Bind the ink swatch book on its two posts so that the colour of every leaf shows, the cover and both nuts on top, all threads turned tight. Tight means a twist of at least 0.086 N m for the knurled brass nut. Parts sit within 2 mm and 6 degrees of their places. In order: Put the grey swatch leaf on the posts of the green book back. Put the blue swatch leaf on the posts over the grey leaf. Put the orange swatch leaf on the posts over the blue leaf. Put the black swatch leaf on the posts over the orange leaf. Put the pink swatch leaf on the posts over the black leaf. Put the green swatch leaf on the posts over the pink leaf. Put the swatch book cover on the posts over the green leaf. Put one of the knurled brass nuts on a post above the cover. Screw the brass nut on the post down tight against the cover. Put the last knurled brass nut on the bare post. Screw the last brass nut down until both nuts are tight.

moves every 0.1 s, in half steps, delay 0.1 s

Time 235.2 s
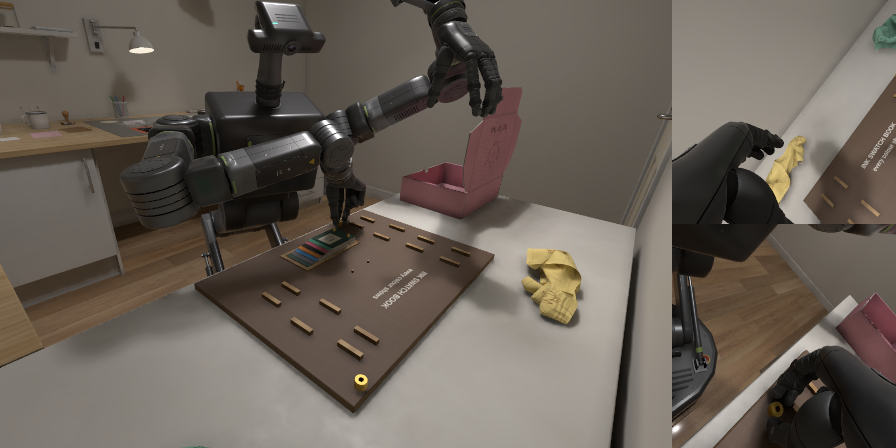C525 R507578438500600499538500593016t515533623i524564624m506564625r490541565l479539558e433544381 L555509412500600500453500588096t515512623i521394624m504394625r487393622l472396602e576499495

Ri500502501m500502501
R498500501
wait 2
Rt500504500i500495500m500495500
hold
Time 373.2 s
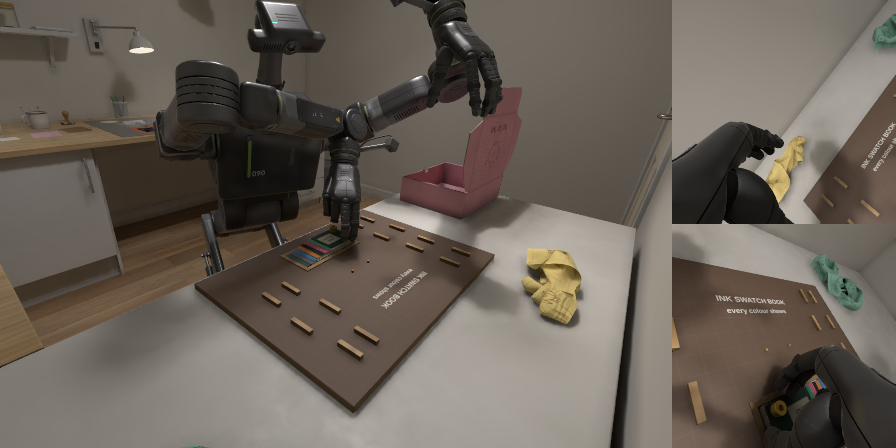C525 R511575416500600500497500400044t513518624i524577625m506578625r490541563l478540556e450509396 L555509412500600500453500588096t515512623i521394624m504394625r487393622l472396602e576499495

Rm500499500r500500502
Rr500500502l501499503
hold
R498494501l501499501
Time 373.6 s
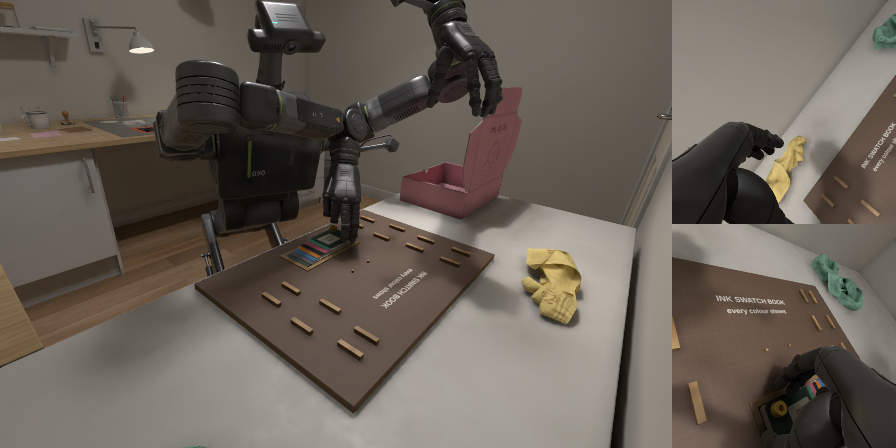C525 R511575416500600500497500400045t515517624i524576626m506577625r490540566l479539559e450509396 L555509412500600500453500588096t515512623i521394624m504394625r487393622l472396602e576499495

R498492501
R498482501e495484504
R496470501e491468511
R493448501e486452517
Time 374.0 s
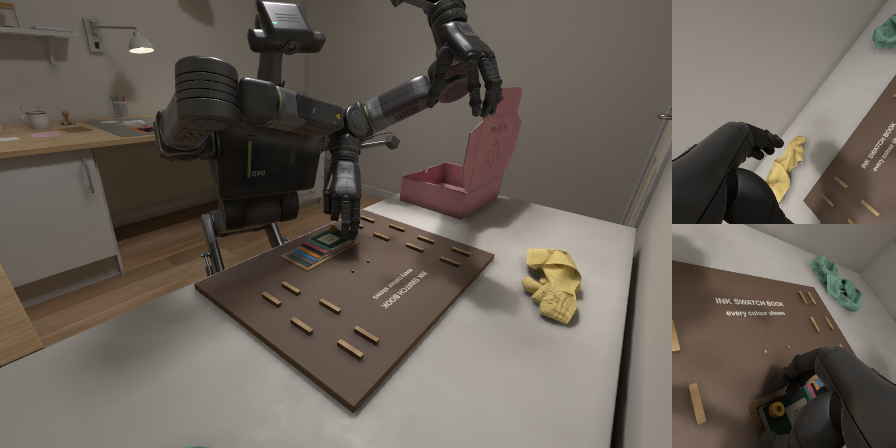C525 R512571416500600500497500400045t515517624i524576626m506577625r490540566l479539559e449505397 L555509412500600500453500588096t515512623i521394624m504394625r487393622l472396602e576499495

R490428501e474436522
R483414501e464432523
R474410501e460442518
R467414502e458458509
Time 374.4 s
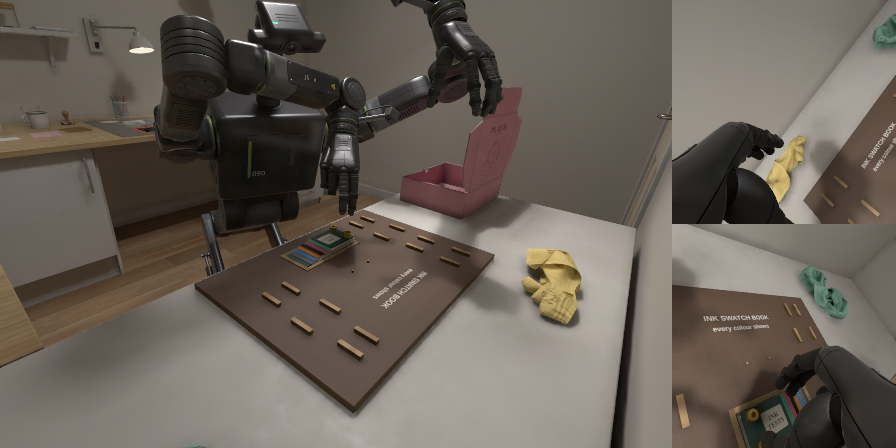C525 R508555416500600500497500400045t515517624i524576626m506577625r490540566l479539559e442492401 L555509413500600500453500588096t515512623i521394624m504394625r487393622l472396602e576499495

R463418500e456464506
R462428501
R463442503
R470462502
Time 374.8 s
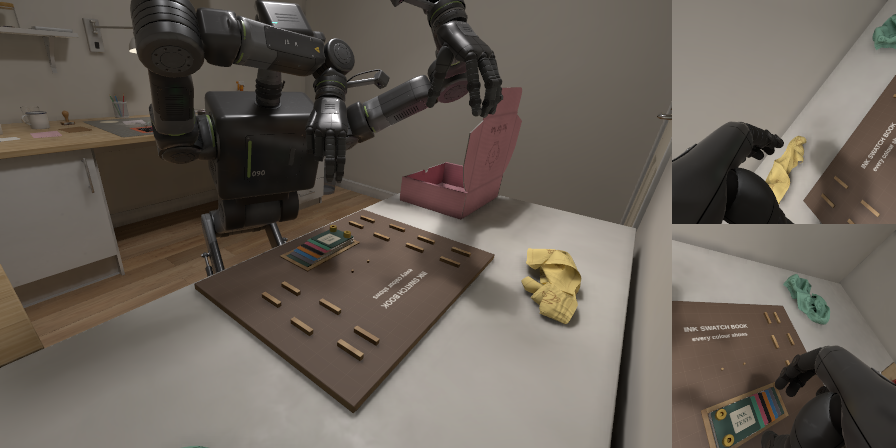C525 R501540416500600500497500400045t515517624i524576626m506577625r490540566l479539559e433485402 L555509412500600500453500588096t515512623i521394624m504394625r487393622l472396602e576499495

R480478501
R490490501
hold
hold
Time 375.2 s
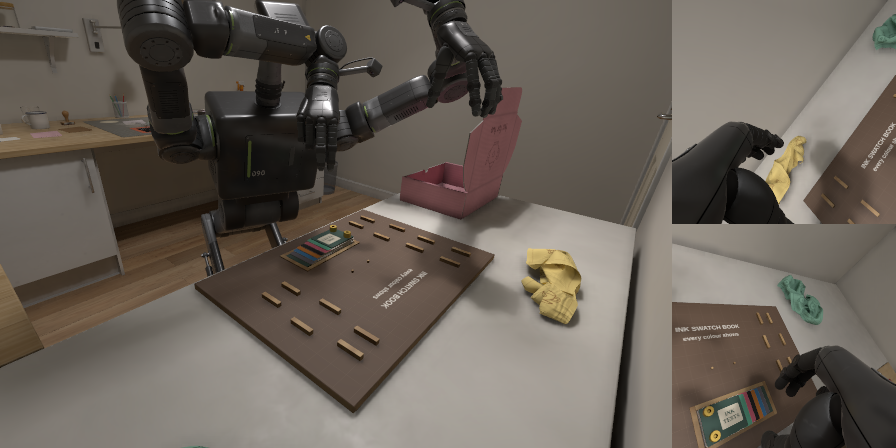C525 R499537416500600500497500400045t515517624i524576626m506577625r490540566l479539559e431484402 L555509412500600500453500588096t515512623i521394624m504394625r487393622l472396602e576499495

hold
hold
hold
hold
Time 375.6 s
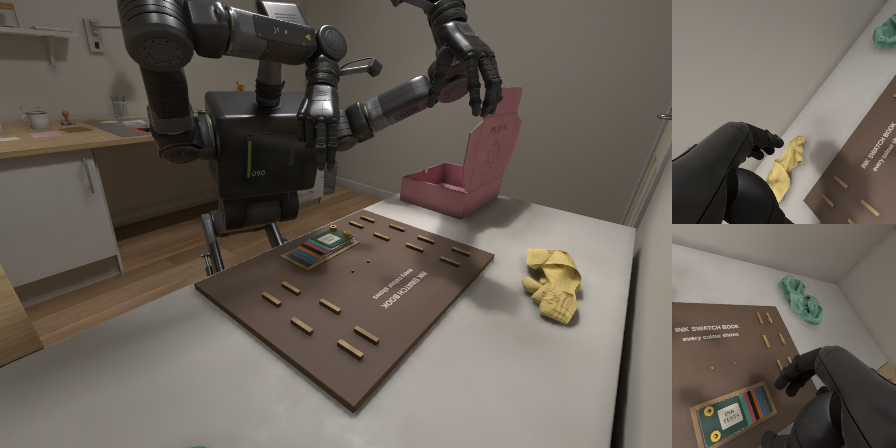C525 R499537416500600500497500400045t515517624i524576626m506577625r490540566l479539559e431484402 L555509412500600500453500588096t515512623i521394624m504394625r487393622l472396602e576499495

hold
hold
hold
hold
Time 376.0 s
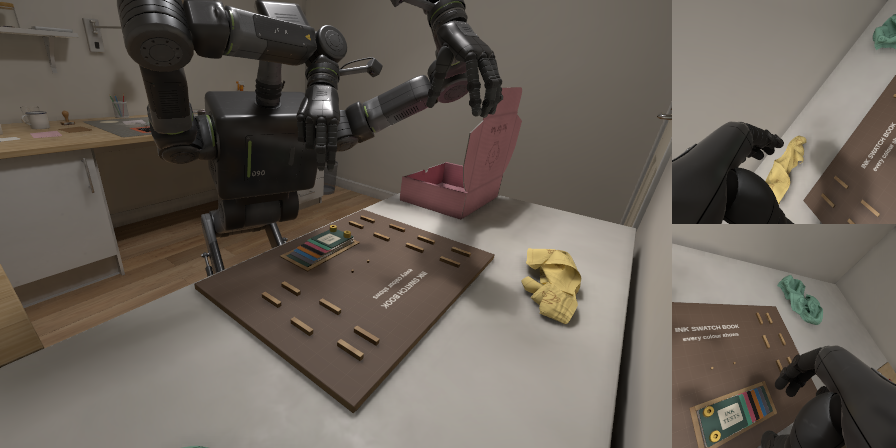C525 R499537416500600500497500400045t515517624i524576626m506577625r490540566l479539559e431484402 L555509412500600500453500588096t515512623i521394624m504394625r487393622l472396602e576499495

done
